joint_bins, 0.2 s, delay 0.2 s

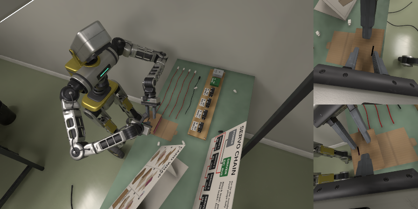R joints 50 43 -47 103 -85 76 -46, 436 -86 71, -2 69 -73, 100 4 0, 0. L joints 61 30 -69 115 -121 66 -12, 425 -32 67, 29 -57 -77, -95 -9 -30, 36. Torso joints 430. Base. Camera 788 -470 1015, -33 46 -83, 87 49 -7

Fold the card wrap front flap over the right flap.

117 135 129 137 124 117 130 0 128 128 128 128 128 128 128 83 128 128 128 128
